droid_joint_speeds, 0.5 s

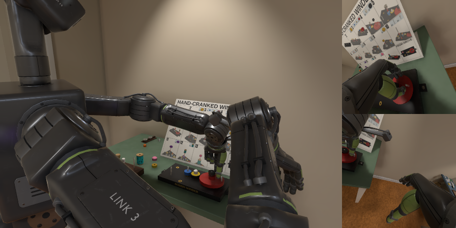R joints 41 76 -29 125 64 -80 42, 433 -334 967, -1 0 -100, 100 0 -1, 96, tips 15 -12 123, 21 106 124, 4 106 125, -13 107 122, -28 104 102. L joints 82 -12 -93 57 52 -101 115, 544 -74 865, -1 0 -100, -69 -72 1, 29, tips 15 -25 124, 23 -68 125, 6 -69 125, -10 -41 66, -22 -39 59. Torso joints 377. Base. Camera 18 -589 1264, 52 82 -24, 85 -53 -1

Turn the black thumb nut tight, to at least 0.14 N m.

[0.00, 0.01, 0.00, 0.00, 0.00, 0.01, 0.00, 0.00, 0.000, 0.000, 0.000, 0.000, 0.000, 0.000, 0.000, 0.000, 0.000, 0.000, 0.000, 0.000, 0.000, 0.000, 0.000, -0.04, 0.26, 0.03, 0.58, 0.00, -0.21, 0.25, 0.70, -0.003, -0.001, 0.000, 0.000, -0.003, 0.000, 0.000, -0.002, 0.000, 0.000, 0.000, 0.000, 0.000, 0.000, 0.000, 0.000, 0.000, 0.000, -0.002]
